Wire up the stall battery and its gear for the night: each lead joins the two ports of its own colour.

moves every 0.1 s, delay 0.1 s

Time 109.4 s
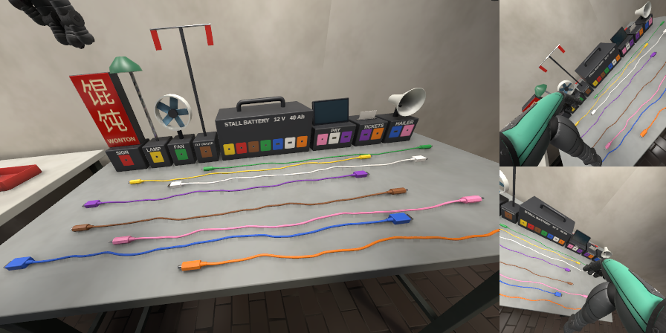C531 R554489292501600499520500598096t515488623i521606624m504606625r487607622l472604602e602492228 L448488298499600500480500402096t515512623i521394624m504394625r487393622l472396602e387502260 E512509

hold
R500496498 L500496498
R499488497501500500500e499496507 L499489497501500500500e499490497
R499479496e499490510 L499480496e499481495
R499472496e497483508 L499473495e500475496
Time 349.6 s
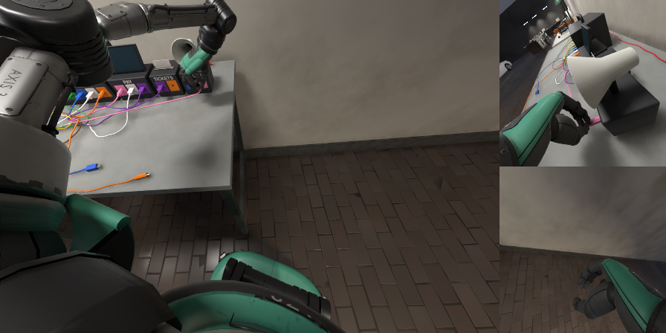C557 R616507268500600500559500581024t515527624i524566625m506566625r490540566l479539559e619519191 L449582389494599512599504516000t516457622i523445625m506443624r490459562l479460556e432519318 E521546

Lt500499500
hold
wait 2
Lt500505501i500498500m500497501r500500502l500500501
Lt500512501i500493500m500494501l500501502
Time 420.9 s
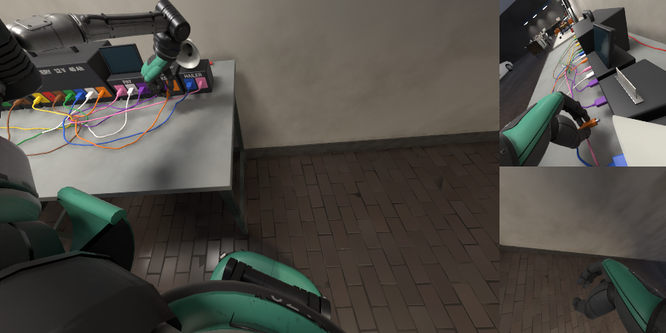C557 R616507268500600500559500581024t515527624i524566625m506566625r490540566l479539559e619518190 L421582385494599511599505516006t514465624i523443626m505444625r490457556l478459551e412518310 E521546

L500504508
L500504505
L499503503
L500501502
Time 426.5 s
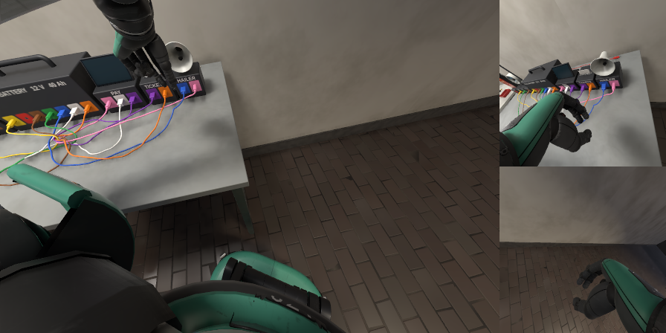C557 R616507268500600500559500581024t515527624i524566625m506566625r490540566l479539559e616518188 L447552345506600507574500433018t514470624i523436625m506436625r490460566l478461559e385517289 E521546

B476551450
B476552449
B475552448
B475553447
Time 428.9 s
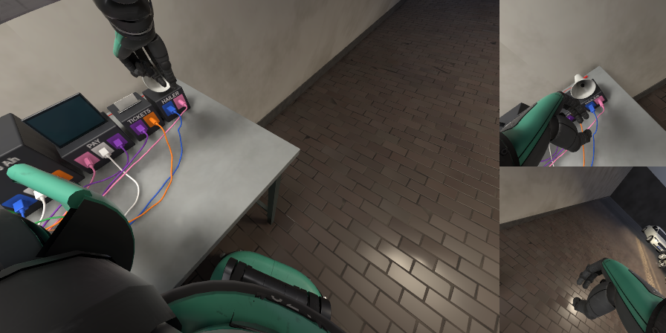C557 R616507268500600500559500581024t515527624i524566625m506566625r490540566l479539559e619518190 L447552345506600507574500433018t514470624i523436625m506436625r490460566l478461559e386517288 E521546

hold
R499496499 L500496499
R499488498e501492502 L500487499501500500500e500500502
R499478497501500500500e501486505 L499478499e500500504
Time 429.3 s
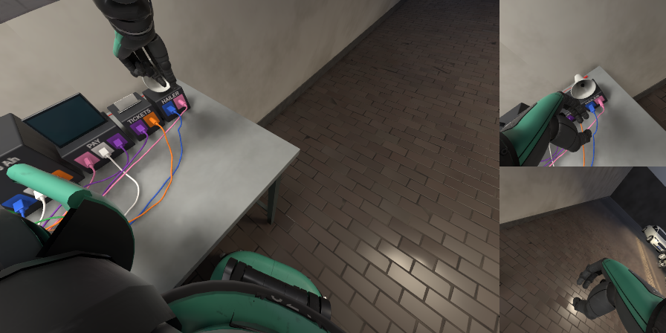C557 R616506268500600500559500581024t515527624i524566625m506566625r490540566l479539559e619517191 L447551345506600507574500433018t514470624i523436625m506436625r490460566l478461559e387517288 E521546

R499475498e501483506 L498475499e501498504
R500482499e501487505 L498482499e502498504
R501487501e501489504 L500487500e503497502
R501488502e501490504 L501488501e503497501
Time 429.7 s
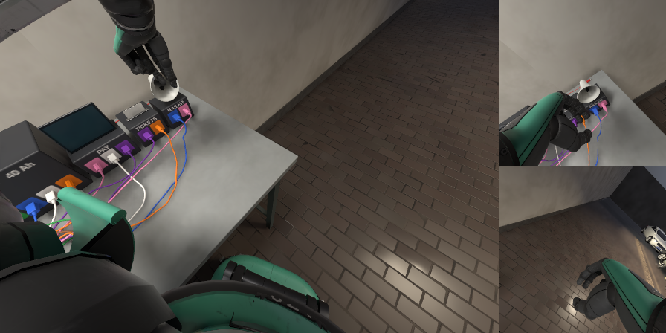C555 R617505270500600501560499580024t515527624i524566625m506566625r490540566l479539559e621519196 L448550348506599508574501433018t514470624i523436625m506436625r490460566l478461559e389524293 E521546

R500487502e501488504 L501487501e503494501
R500491501499500500500e500489501 L500491501e502488498
R500497501e501495500 L500498500499500500500
L500502500
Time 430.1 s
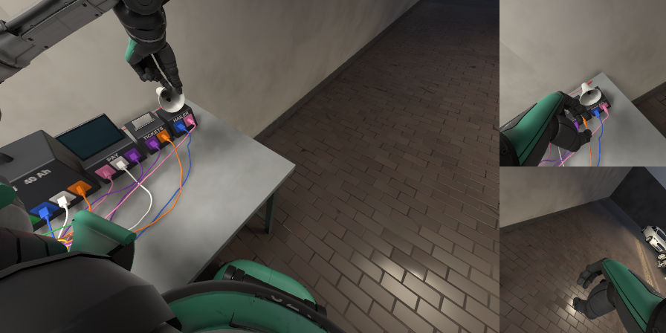C553 R619510274500600500560500580024t515527624i524566625m506566625r490540566l479539559e622524200 L450555352507600508574500432018t514470624i523436625m506436625r490460566l478461559e391529296 E521546

R501502501
hold
hold
hold
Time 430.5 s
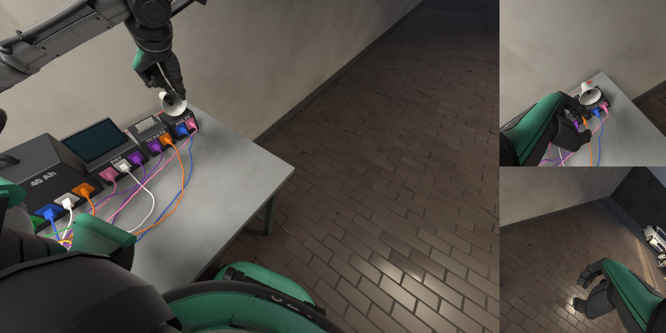C553 R619511274500600500560500580024t515527624i524566625m506566625r490540566l479539559e622525200 L450556353506600506574500432018t514470624i523436625m506436625r490460566l478461559e391529296 E521546

Le499494499
Le499490498
Le498488498
Le498488497
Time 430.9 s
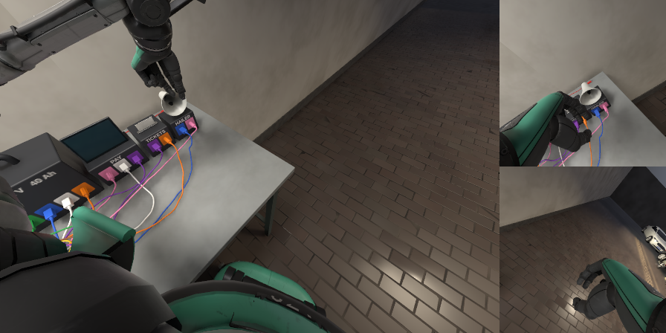C553 R619510274500600500560500580024t515527624i524566625m506566625r490540566l479539559e622525201 L450556353506600507574500432018t514470624i523436625m506436625r490460566l478461559e390526296 E521546

hold
hold
hold
L501499500
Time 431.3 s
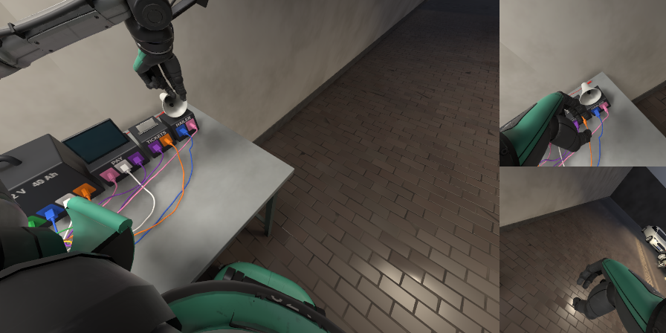C553 R619511275500600500560500580024t515527624i524566625m506566625r490540566l479539559e622525200 L450557353506600507574500432018t514470624i523436625m506436625r490460566l478461559e390525296 E521546

hold
hold
hold
hold
Re501500500 L501500500e500448484
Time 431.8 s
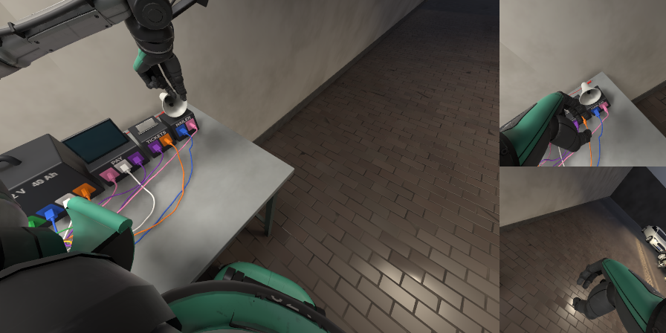C553 R619511275500600500560500580024t515527624i524566625m506566625r490540566l479539559e622525200 L450556353506600507574500432018t514470624i523436625m506436625r490460566l478461559e390525296 E521546

Le501440482
Le501439478
Le501448477
hold
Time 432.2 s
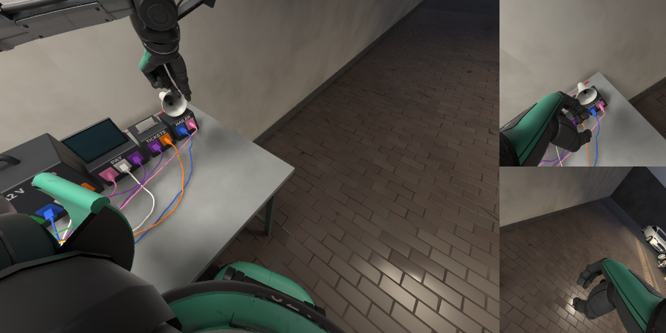C553 R619510274500600500560500580024t515527624i524566625m506566625r490540566l479539559e622525201 L453556352506600506572500430018t514470624i523436625m506436625r490460566l478461559e391509292 E521546

hold
hold
hold
hold
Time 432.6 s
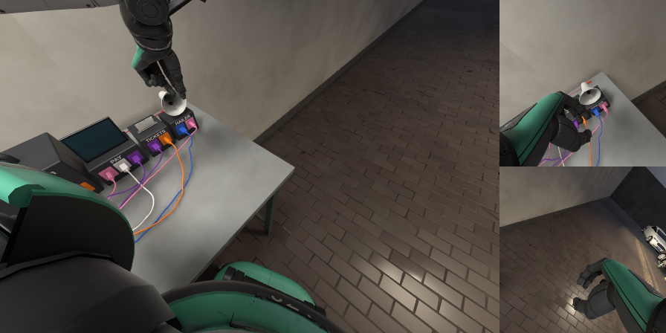C553 R619510274500600500560500580024t515527624i524566625m506566625r490540566l479539559e622525201 L450555352506600507574500432018t514470624i523436625m506436625r490460566l478461559e391505289 E521546

L491500509
L480500519501500501500e492520501
L469501530502500501500e489529501
L461502538502500502500e490530501
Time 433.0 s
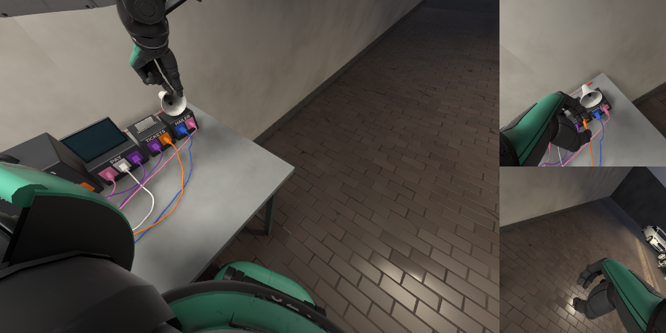C553 R619510274500600500560500580024t515527624i524566625m506566625r490540566l479539559e622525201 L445555358505600507574501432018t514470624i523436625m506436625r490460566l478461559e389512290 E521546

L456501543502500502500e493526501
L454501544502500503500e496521502
L454501545503500503500e499514503
L454501545503500503500e502507505
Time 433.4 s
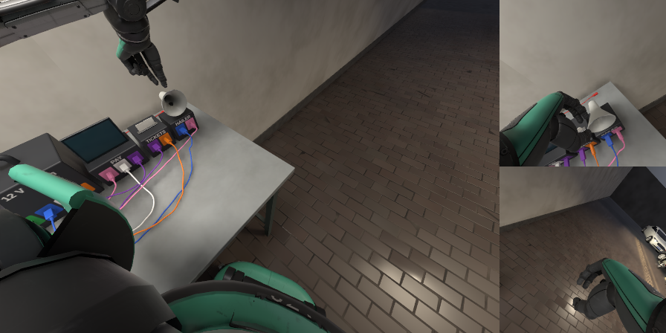C553 R619510274500600500560500580024t515527624i524566625m506566625r490540566l479539559e622525201 L427556376503600509573504432018t514470624i523436625m506436625r490460566l478461559e387520291 E521546

L454501546503500502500e505500507
L455502545503500502500
L457508545503500502500
L460518544
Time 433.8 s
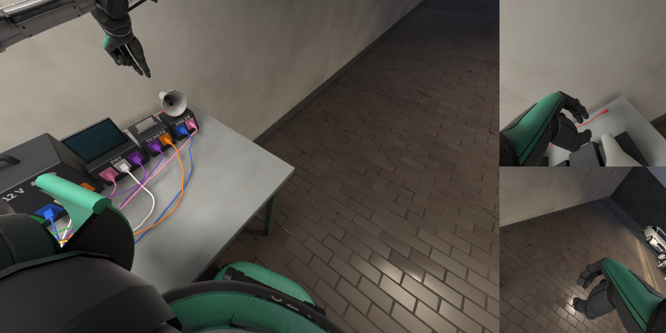C553 R619511274500600500560500580024t515527624i524566625m506566625r490540566l479539559e622525201 L408558394500599511573508432018t514470624i523436625m506436625r490460566l478461559e391520295 E521546

L468533539
L477546532500500500500
L484556524500500499500
L489558517500500499500
